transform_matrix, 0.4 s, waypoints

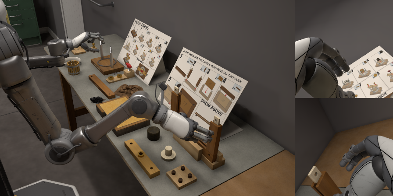R 597 -583 201, 84 -1 -54, -1 -100 -1, 56, tips 13 15 134, 25 86 135, 7 87 136, -11 43 71. L 570 265 216, 83 -12 -55, -54 8 -84, 39, tips 14 -23 134, 26 -78 135, 6 -79 135, -11 -43 71. Base. Camera 60 -1129 791, 43 73 -53, 86 -51 0
right matrix: 0.539 -0.014 0.842 0.597 -0.012 -1.000 -0.009 -0.583 0.842 -0.005 -0.540 0.201; gripper: 0.056; thumb: 0.013 0.015 0.134; index: 0.025 0.086 0.135; middle: 0.007 0.087 0.136; ring: -0.011 0.043 0.071
left matrix: -0.147 -0.541 0.828 0.570 -0.989 0.081 -0.122 0.265 -0.002 -0.837 -0.547 0.216; gripper: 0.039; thumb: 0.014 -0.023 0.134; index: 0.026 -0.078 0.135; middle: 0.006 -0.079 0.135; ring: -0.011 -0.043 0.071
base: 0.000 0.000 0.000

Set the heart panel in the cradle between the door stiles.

right matrix: 0.540 -0.013 0.842 0.599 -0.011 -1.000 -0.008 -0.581 0.842 -0.005 -0.540 0.201; thumb: 0.013 0.014 0.134
left matrix: -0.146 -0.541 0.828 0.572 -0.989 0.081 -0.122 0.267 -0.001 -0.837 -0.547 0.215; gripper: 0.040
base: -0.009 -0.006 0.000
